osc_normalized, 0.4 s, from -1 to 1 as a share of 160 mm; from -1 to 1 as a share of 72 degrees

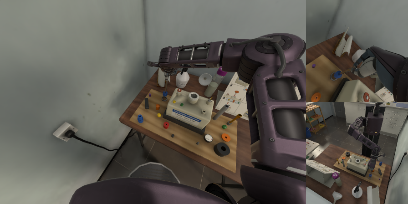R 593 -15 210, 0 0 -100, 97 -26 0, 0, tips 13 29 104, 13 48 105, 5 37 57, -8 34 51, -18 33 46. Base. Camera 125 8 606, 59 8 -80, 12 -99 0

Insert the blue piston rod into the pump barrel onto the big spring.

[-0.020, -0.030, 0.412, 0.002, 0.000, -0.007, 1.00, 0.000, 0.000, 0.000, 0.002, -0.006, 0.001, 0.000, 0.001, -0.006, 0.000, -0.001, -0.008, -0.001, 0.004, -0.009, 0.000, 0.000, 0.000]
